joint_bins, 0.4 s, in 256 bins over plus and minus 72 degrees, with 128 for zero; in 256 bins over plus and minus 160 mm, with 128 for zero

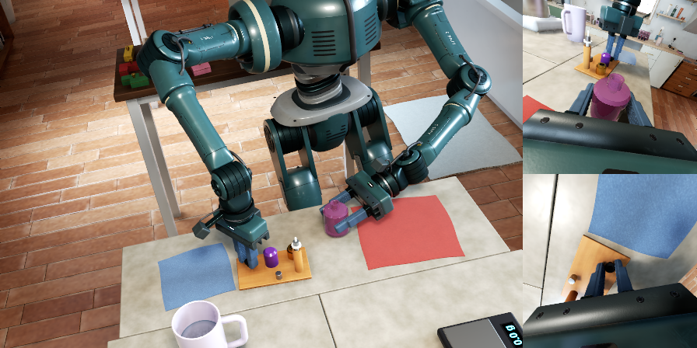R joints -56 128 21 85 -61 53 -103, 474 -437 25, 1 0 -100, -91 -41 -1, 19. L joints 58 3 -82 67 -51 25 -75, 466 -232 38, 3 -97 -26, -100 -3 0, 54. Torso joints 432. Base. Camera 1345 -633 904, -77 23 -60, 37 92 -13

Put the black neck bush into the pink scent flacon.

132 127 128 129 128 133 124 0 128 128 128 128 128 128 128 102 128 128 128 128
